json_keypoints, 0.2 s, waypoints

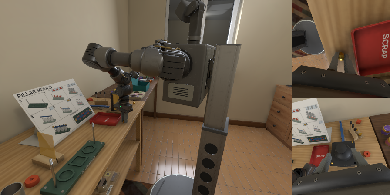R 555 -79 1038, 65 33 -68, 45 -89 0, 64. L 427 100 816, 0 0 -100, 99 -11 0, 18. Base. Camera -134 827 1267, 46 -84 -30, -87 -49 2
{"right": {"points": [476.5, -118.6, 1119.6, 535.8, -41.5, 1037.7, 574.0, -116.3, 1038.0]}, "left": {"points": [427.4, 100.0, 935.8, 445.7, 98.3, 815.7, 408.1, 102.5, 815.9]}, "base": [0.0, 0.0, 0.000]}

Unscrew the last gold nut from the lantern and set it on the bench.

{"right": {"points": [484.9, -114.5, 1111.9, 546.3, -42.0, 1029.7, 579.9, -107.9, 1030.0]}, "left": {"points": [426.1, 100.5, 935.3, 452.8, 96.9, 815.3, 399.4, 103.0, 815.3]}}
